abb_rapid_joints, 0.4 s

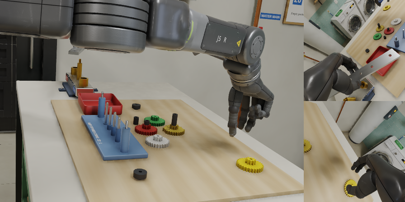R joints 94 27 -102 54 102 -45 -6, 683 -174 89, -1 0 -100, 87 50 0, 42, tips 15 18 124, 23 75 125, 6 75 125, -10 40 66, -22 39 59. L joints 130 81 -119 121 86 -59 21, 424 322 181, 0 0 -100, -94 35 0, 23, tips 15 -28 124, 24 -65 126, 6 -66 125, -10 -43 56, -22 -42 51. Torso joints 299. Base. Camera 194 -827 355, 37 89 -28, 93 -36 10
T_ROB_R: MoveAbsJ [93.8,27.0,-101.8,53.6,101.7,-45.3,-5.7], vmax, fine, tool0;
T_ROB_R: g_MoveTo 42.4;
T_ROB_R: Set_thumb [14.8,17.9,124.4];
T_ROB_R: Set_index [23.4,75.2,125.5];
T_ROB_R: Set_middle [6.1,75.5,125.5];
T_ROB_R: Set_ring [-10.3,40.0,66.1];
T_ROB_R: Set_little [-21.6,38.9,59.3];
T_ROB_L: MoveAbsJ [129.5,80.8,-119.0,120.5,86.1,-59.1,21.4], vmax, fine, tool0;
T_ROB_L: g_MoveTo 22.6;
T_ROB_L: Set_thumb [15.1,-27.6,124.2];
T_ROB_L: Set_index [23.8,-65.0,125.5];
T_ROB_L: Set_middle [5.8,-65.5,124.6];
T_ROB_L: Set_ring [-10.4,-43.2,55.7];
T_ROB_L: Set_little [-22.1,-41.7,50.7];
Set_torso [298.6];
Set_base [0.0,0.0,0.0];

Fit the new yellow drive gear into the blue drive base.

T_ROB_R: MoveAbsJ [91.0,26.6,-97.4,44.2,105.4,-48.0,-17.0], vmax, fine, tool0;
T_ROB_R: Set_thumb [14.8,17.8,124.3];
T_ROB_R: Set_index [23.8,75.9,125.4];
T_ROB_R: Set_middle [6.1,76.1,125.5];
T_ROB_R: Set_ring [-10.4,40.1,65.6];
T_ROB_R: Set_little [-21.4,38.8,59.5];
T_ROB_L: MoveAbsJ [129.6,80.8,-118.9,120.6,86.3,-59.3,21.3], vmax, fine, tool0;
T_ROB_L: g_MoveTo 7.6;
T_ROB_L: Set_thumb [17.1,-47.7,118.1];
T_ROB_L: Set_index [21.8,-53.1,121.7];
T_ROB_L: Set_middle [6.1,-56.6,121.5];
T_ROB_L: Set_ring [-10.7,-43.5,55.5];
T_ROB_L: Set_little [-21.6,-41.7,50.7];
Set_base [0.0,0.1,0.0];
